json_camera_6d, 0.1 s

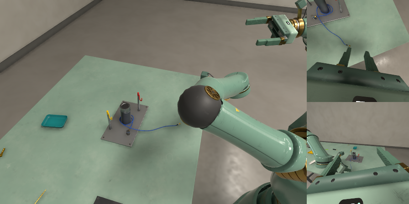R 364 -253 747, -100 8 4, -4 -81 59, 110. L 184 6 853, -40 29 87, 74 -45 50, 40. Base. Camera 738, 2 -72 -69
{"right": {"position": [0.364, -0.253, 0.747], "rotation": [-0.079, -0.587, -0.806, -0.040, -0.806, 0.591], "gripper": 0.110}, "left": {"position": [0.184, 0.006, 0.853], "rotation": [-0.531, -0.846, 0.036, 0.744, -0.446, 0.497], "gripper": 0.040}, "base": [0.000, 0.000, 0.000]}

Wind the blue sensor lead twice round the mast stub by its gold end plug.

{"done": true}
